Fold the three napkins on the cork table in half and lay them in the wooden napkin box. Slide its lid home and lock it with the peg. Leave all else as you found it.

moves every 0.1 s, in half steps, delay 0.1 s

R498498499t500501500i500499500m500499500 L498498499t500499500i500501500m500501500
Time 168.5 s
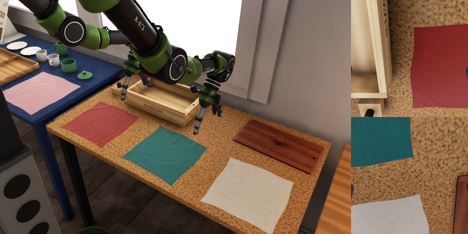C536 R528674489500600500562500579126t500425646i512574647m488574647e489587440 L453674546500600500438500421126t500575645i512426647m488426647e406588503

R494498498502494497500t500509500i500491500m500491500 L495498497504506498500t500491500i500509500m500509500
R486498495507486493500t500512500i500488500m500488500 L487500494509514494500t500488500i500512500m500512500
R471498489512466486500t500511500i500489500m500489500 L474502489516532491500t500489500i500511500m500511500
R453496484515444481500t500510499i500490499m500490499 L459496481522554489500t500489500i500511500m500511500
R437494482513422482500t500511500i500489500m500489500 L447492475524574490500t500489500i500511500m500511500
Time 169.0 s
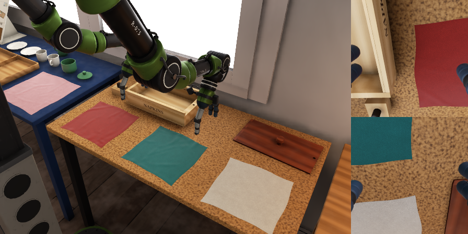C536 R524674489506600506547492588104t500439646i512560647m488560647e480594432 L450675546505600507426509433105t500562646i512440647m488440647e399594495

R425492484508408486500t500511500i500489500m500489500 L440490470522586496500t500489500i500511500m500511500
R422490487498402489500t500512500i500488500m500488500 L442490471519594504500t500489500i500511500m500511500
R421490491492398490500t500511500i500489500m500489500 L445492471516598511500t500489500i500511500m500511500
R421490491490396490500t500511500i500489500m500489500 L447490470515598513500t500489500i500511500m500511500
R421490491487396491500t500501500i500499500m500499500 L447490470512598514500t500499500i500500499m500500499
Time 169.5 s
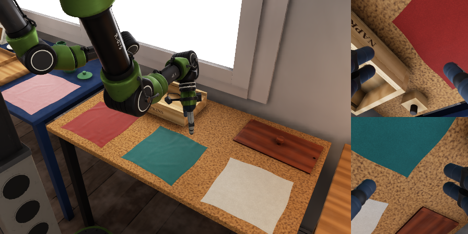C536 R508672487507599512476490597071t500455646i512543647m488543647e465601419 L438673540512598515401512497072t500545646i512456647m488456647e383602477

R419486490486396492500t500510499i500492499m500492499 L447486468512598514500t500491499i500507499m500507499
R418482491487396494500t500504500i500496500m500496500 L450482467510600514500t500496500i500504500m500504500
R419476494489396495500t500505500i500495500m500495500 L454476465507600515500
R419472497491396496500t500511498i500491499m500491499 L460470467504600515500t500492499i500506500m500506500
R421468498492396497500t500501500i500499500m500499500 L462468466504600515500t500480496i500515498m500515498
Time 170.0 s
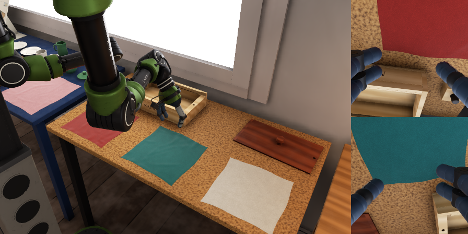C536 R492669485505600508419500558059t500462646i512538647m488538647e458604409 L428669534512598512420503560061t500539646i512461647m488461647e369604465

R421466498494396498500t500499500 L464466468501600516500t500494499i500505500m500505500
R421466498494396498500t500495501 L465466466501600516500t500506501i500497501m500497501
R420466500494396498500 L465464466501600516500i500493501m500493501
R418464501493396500500 L466464464500600514500
R417464503493396500500 L470464462500600514500
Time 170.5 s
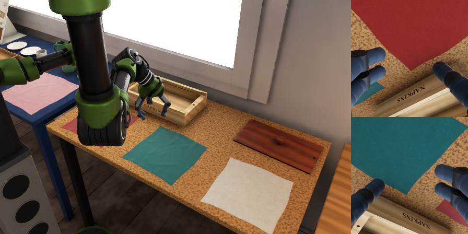C536 R473661486502600504403503476057t500462646i512536647m488536647e455604393 L420661526506600504491496599056t500537646i512464647m488464647e351602451

R421466505493402500500 L476466464499594512500i500499500m500499500
R427468507494410501500 L482468466498584510500
R442474506496430502500 L488474475495566507500
R458482505498450503500 L494482481497548505500
R476490503500472503500 L496490488499528502500
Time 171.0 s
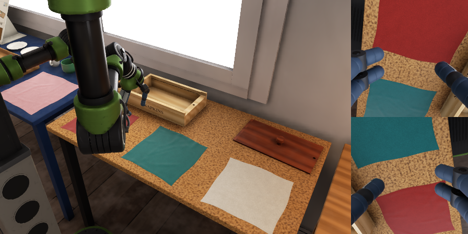C536 R458655487501600500435500424057t500462646i512537647m488537647e456604388 L416655519500600500547500588058t500538646i512463647m488463647e346599444

R489494502500486503500 L497494493499514502500
R496498499 L498498496
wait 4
R500500497
L498498496
R500498497
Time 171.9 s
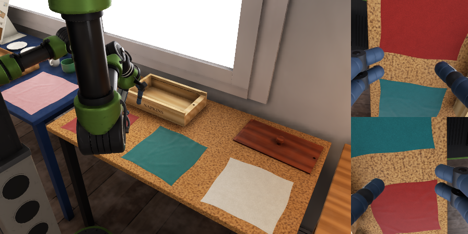C536 R457655487499600500439500421057t500462646i512537647m488537647e456604388 L416655519499600500552500585058t500538646i512463647m488463647e346599443

R500498497
hold
hold
hold
B501505502
B505516505
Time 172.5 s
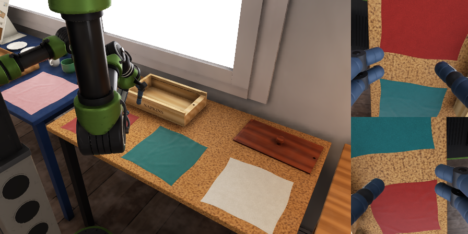C536 R457654488499600500439500420057t500462646i512537647m488537647e455604388 L416654519499600500552500585058t500538646i512463647m488463647e345599443

B510530510
B513542514
B515548516
B515548516
B513541514
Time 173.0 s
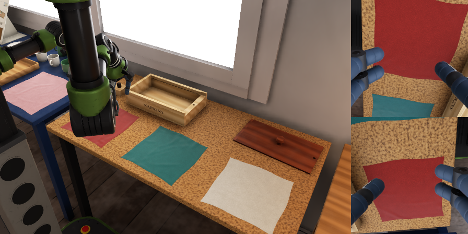C536 R439654510500600500444500417057t500462646i512537647m488537647e444604410 L397655539500600499547501588058t500538646i512463647m488463647e331599459

B509529510
B504514505
hold
hold
hold
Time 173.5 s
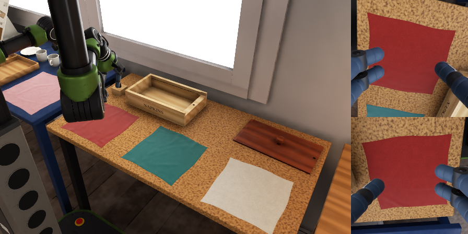C536 R434654516499600500445500416057t500462646i512537647m488537647e439604416 L391654544499600500546500589058t500538646i512463647m488463647e325599464

hold
hold
hold
hold
hold
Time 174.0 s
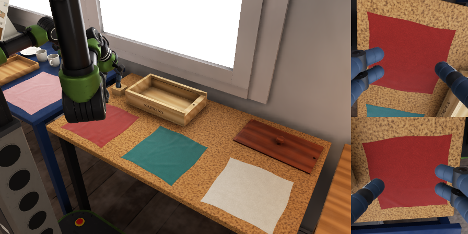C536 R433654517500600500445500416057t500462646i512537647m488537647e439604417 L390655545500600500546501589058t500538646i512463647m488463647e325599464

hold
hold
hold
hold
R497502500 L497502500
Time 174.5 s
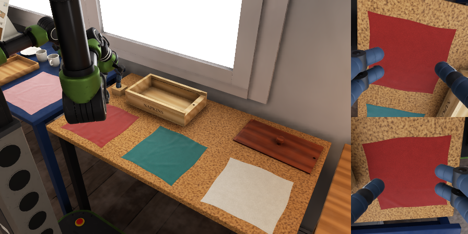C536 R433654516499600500445500416057t500462646i512537647m488537647e439604417 L390654544499600500546500589058t500538646i512463647m488463647e325599464

R498508499e500510500 L498508499e500510500
R500522497e500522500 L500522497e500522500
R501536498e500538500 L501536498e500538500
R501550498e500546500 L501550498e500546500
R501560498e500550500 L500560500e500550500
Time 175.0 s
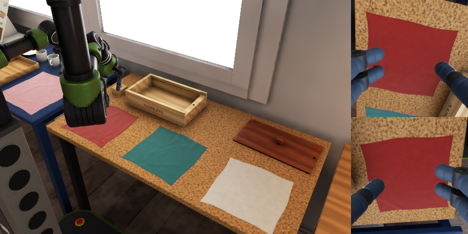C536 R433660516499600500445500416057t500462646i512537647m488537647e439609417 L390660545499600500546500589058t500538646i512463647m488463647e325604464

R498558499e500550500 L498558499e500550500
R498554499e500550500 L498552499e500550500
R498550499e500550500 L500548497e500550500
R500550497e500550500 L500550497e500550500
R500546497e500550500 L501548498e500550500
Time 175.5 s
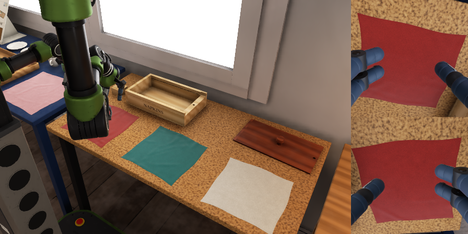C536 R433672517499600500445500416057t500462646i512537647m488537647e439620417 L390672545499600500546501589058t500538646i512463647m488463647e325615464

R501548498e500550500 L501548498e500550500
R500548500e500550500 L500548500e500550500
R500548500e500550500 L498548499e500550500
R498550499e500550500 L498550499e500550500
R500550497e500550500 L500550497e500550500
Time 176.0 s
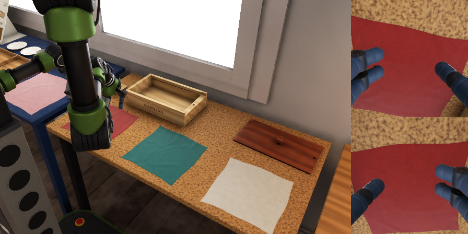C536 R433683517499600500445500416057t500462646i512537647m488537647e439631417 L390683545499600500546500589058t500538646i512463647m488463647e325626464

R500548497e500550500 L500548497e500550500
R501548498e500550500 L500548497e500550500
R500542500e500550500 L500542500e500550500
R500532500e499546502 L500532500e500546500
R498516499e500530500 Le500530500
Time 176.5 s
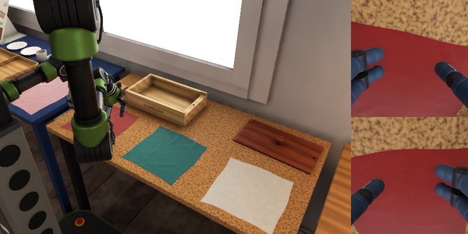C536 R433693517500600500445500416057t500462646i512537647m488537647e439641417 L390693545499600500546500589058t500538646i512463647m488463647e325637464

hold
hold
hold
R501512498 L500512497
R501524498 L501522498
R502540497 L501540498
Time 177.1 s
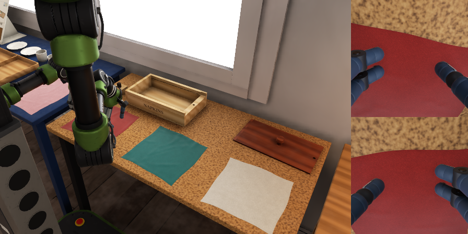C536 R433695516500600500445500416057t500462646i512537647m488537647e439643417 L390694545499600500546500589058t500538646i512463647m488463647e325638464

R502550497 L501550498
R502552497501500498500 L501552498
R501546498 L501544498501500498500
R500532500 L501532498
R500520500 L500520497
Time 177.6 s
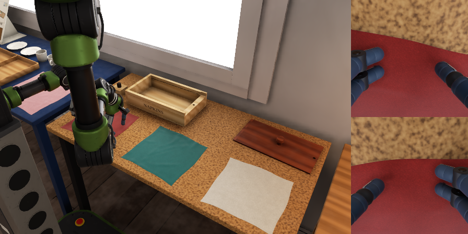C536 R434705516500600500445500416057t500462646i512537647m488537647e439643417 L391704545500600500546500589058t500538646i512463647m488463647e326638465

R498510499500500500500
hold
R500510500
Rt500499500
Lt500499500
Ri500500501m500500501 Li500499501
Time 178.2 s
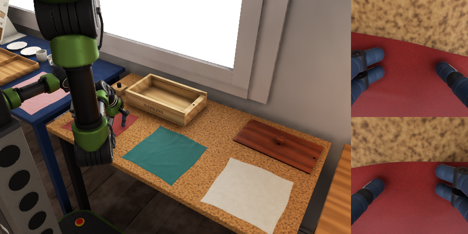C536 R434705516500600500445500416057t500463645i512537646m488537646e439643417 L391705544500600500546500589058t500538646i512464646m488464647e326638465

Lm500499501
R500508500 Li500498501
Rt500508500i500492500m500492500 Lt500491500i500508500m500508500
Rt500512500i500488500m500488500 Lt500488500i500512500m500512500
Lt500488500m500512500
R500508497t500512500i500488500m500488500 Lt500488500i500512500m500512500
Rt500512500i500488500m500488500 Lt500487500i500512500m500512500
Rt500513500i500501500m500488500 Lt500487500i500512500m500512500
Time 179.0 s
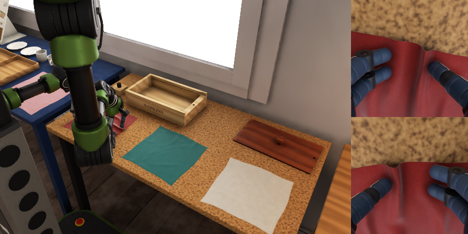C536 R434705516500600500445500416037t500473646i512528646m488526647e439643417 L391705544500600500546500589036t500527646i512474647m488474647e326638465

Rt500513499m500488500 Lt500501500i500512500m500512500
Rt500506498i500497499m500498499 Lt500495498i500503499m500504499
Rt500509496i500490498m500497498 Lt500490497i500505498m500506498
Rt500511495i500486498m500496497 Lt500486496i500506497m500507497
Li500506498m500506498
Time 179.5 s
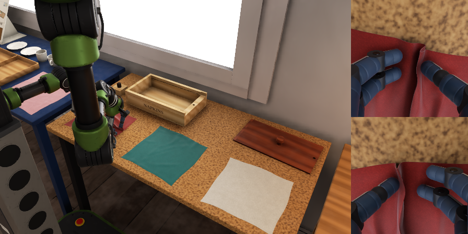C536 R434705516500600501445501416019t500483644i512524645m488515645e439643417 L391705544500600500546500589016t500517644i512484646m488485646e326638465

Rm500497499
Rt500502500 Li500503500m500503500
Ri500496500m500499500 Lt500498500m500503500
Rt500501500 Li500502500
Rt500502500i500496500m500498500 Lt500498500i500502500
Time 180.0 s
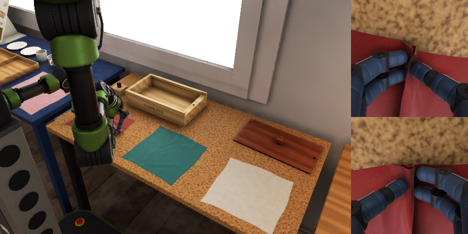C536 R433706516500600500445500416006t500490642i512516644m488511644e439643417 L391706544500600500546500589002t500508642i512489644m488490644e326638465

Lt500498500i500503500m500503500
hold
Rt500502500i500497500m500498500
Ri500497500 Lt500497499i500503499m500503499
Lm500504499
Rt500502500i500496500m500498500
R503502500
Rm500498500
Rt500502500i500496500m500497500
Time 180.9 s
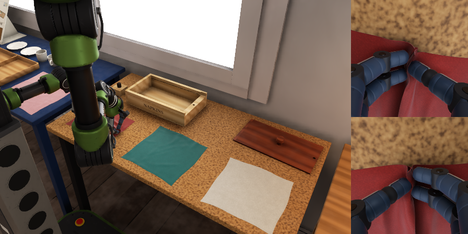C536 R434705516500600500445500416000t500493643i512511645m488509645e439643417 L391706544500600500546500589000t500507642i512491644m488491644e326638465

Rt500503499
hold
Rt500503499i500497499m500496499
Ri500497499
hold
Rt500503499m500496499
hold
R501500498 L500500503
R501498498 L500498503
R500496500 L500496503
R500494500i500498500 L500494500
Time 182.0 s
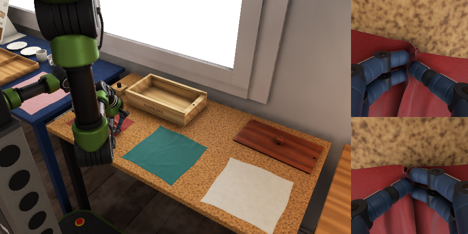C536 R434705516500600500445500416000t500495642i512509644m488508645e439643417 L391705544500600500546500589000t500507642i512491644m488491645e326638465

R500488500 L498488499
R500478497 L500478497i500503499
R500458497t500503499i500498499 L500458497i500503500
R501436498m500496499 L500436497
R503416500 L503416500
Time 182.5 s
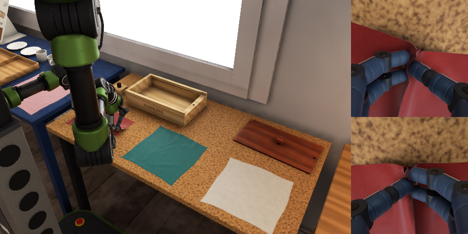C536 R434699516500600500445500416000t500495642i512508645m488507645e439643417 L391699544500600500546500589000t500507642i512491645m488492645e325638464

R506404499i500498499 L506404499t500497499i500503499
R520406499m500495498 L519406501
R538416502501502498500 L538414502500502500500m500504499
R563434505 L563432505501504498500t500496499i500503499
R586450506502502497500 L587450508503506500500
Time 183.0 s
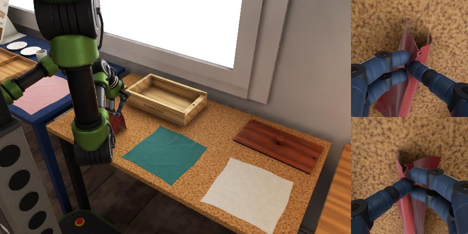C536 R439680517501600501445501417000t500495643i512508644m488507645e438643418 L396680545501600501547499588000t500507643i512492645m488492645e327640469

R607466507504504498500 L608464510504508498500
R622474507504504498500 L622474510504508498500i500504499
R631480509505506496500 L630480510504508498500
R632482510 L632482510505508496500
R624484508505504496500 L624484508505508496500t500495498m500505498
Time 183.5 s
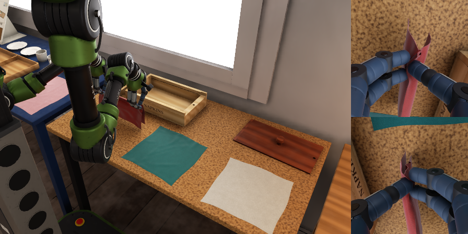C536 R465674519502600503442504419000t500495643i512508644m488507645e437644422 L422674548502600504552496585000t500507643i512492645m488492645e342644485

R610484506505504496500 L612484508503508495500
R585488504 L584486505502506497500
R559492502502502497500 L559490502
R533494501 L532494500501502498500
hold
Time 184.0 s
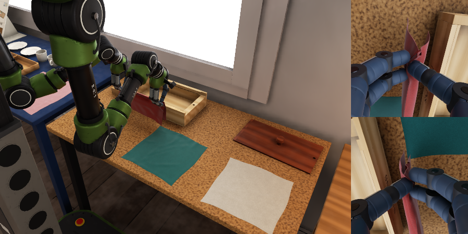C536 R483672520503600506441506420000t500495643i512508644m488507645e438644427 L440672549503600505555494583000t500507643i512492645m488492645e355643493

hold
hold
hold
hold
hold
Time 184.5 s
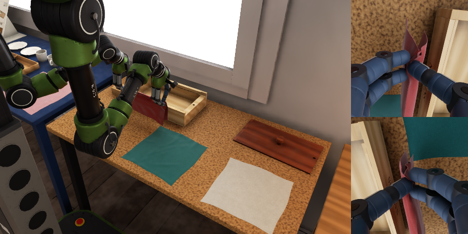C536 R484672520503600506441507420000t500495643i512508644m488507645e438644428 L441672549504600506555493583000t500507643i512492645m488492645e356643493

L497500500
R497498500
hold
hold
hold
